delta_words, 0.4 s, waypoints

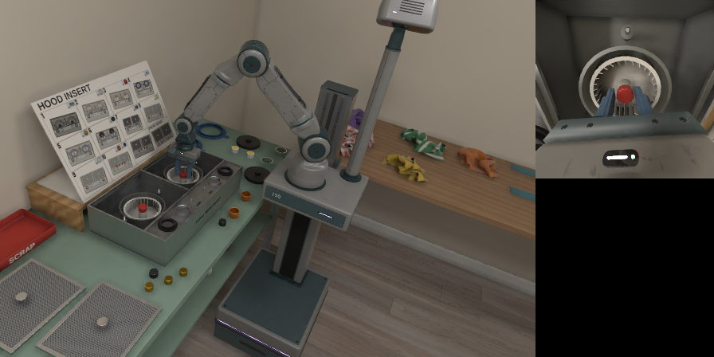R -186 924 1326, 0 100 -1, -96 0 30, 35. Base. Camera 1834, 9 56 83, 99 -16 0

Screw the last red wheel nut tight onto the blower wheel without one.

R away 1 ccw 50
